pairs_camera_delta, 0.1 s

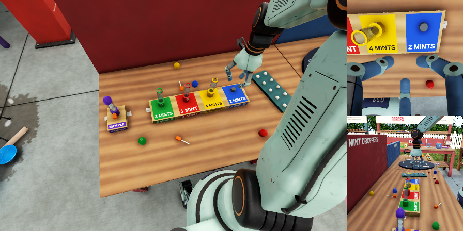R 271 -152 654, 0 47 88, 95 29 -15, 41, tips 0 -28 147, 25 14 146, -25 14 147. Base. Head -14 62. Camera 685, 0 -47 -88

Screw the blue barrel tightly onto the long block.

position x=+61 y=+17 z=-8 rotation rx=+0.0 ry=-9.0 rz=-16.9 grip=-1 thumb thumb_x=+0 thumb_y=+0 thumb_z=+0 index index_x=+0 index_y=+0 index_z=+0 middle middle_x=+0 middle_y=+0 middle_z=+0 | base forward=+0 left=+0 turn_left=+0.0 | head pan=+0.1 tilt=+0.0
